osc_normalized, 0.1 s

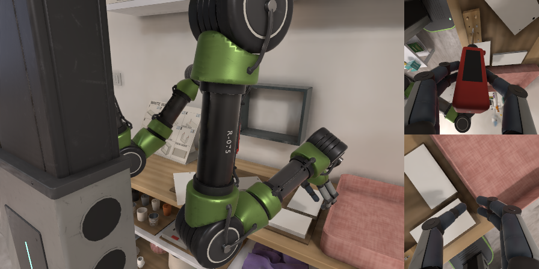R 456 -340 901, 35 -28 -89, -50 -86 7, 18, tips 0 -18 146, 12 17 146, -12 17 147. L 428 -44 1050, -10 -41 -91, 97 -25 1, 35, tips 0 26 145, 12 -26 146, -12 -27 146. Base. Camera -293 -414 1314, 79 54 -30, 57 -82 1

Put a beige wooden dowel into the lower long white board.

[-0.019, 0.149, -0.018, 0.025, 0.035, 0.060, 0.71, 0.000, 0.000, 0.000, 0.000, 0.000, 0.000, 0.000, 0.000, 0.000, 0.043, 0.120, -0.010, 0.000, 0.001, 0.064, 0.68, 0.000, 0.000, 0.000, 0.000, 0.000, 0.000, 0.000, 0.000, 0.000, 0.000, 0.000, 0.000]
